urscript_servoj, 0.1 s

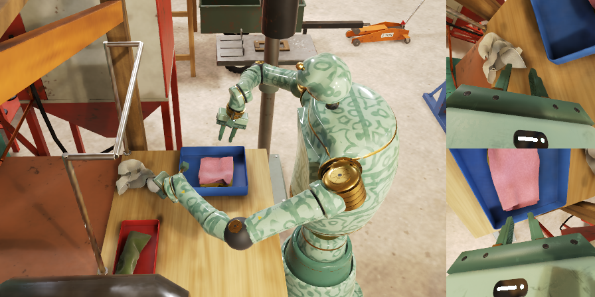R joints 66 56 -58 139 114 -128 29, 385 -223 138, 25 0 -97, 97 0 25, 30. L joints 75 17 -80 71 91 -46 -68, 615 -39 59, 34 -64 -69, -65 36 -66, 36. Torso joints 330. Base. Camera 403 1072 1235, 0 -75 -66, -100 1 0
servoj([1.1597, 0.9791, -1.0113, 2.4212, 1.9913, -2.2342, 0.5057]) # right
rq_move(186) # right
servoj([1.3024, 0.3040, -1.4049, 1.2464, 1.5926, -0.8026, -1.1934]) # left
rq_move(171) # left
set_torso([0.330])
set_base([0.000, 0.000, 0.0000])

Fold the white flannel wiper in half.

servoj([1.2959, 0.2861, -1.3992, 1.2121, 1.6103, -0.8048, -1.0675]) # left
set_base([0.000, 0.000, 0.0001])
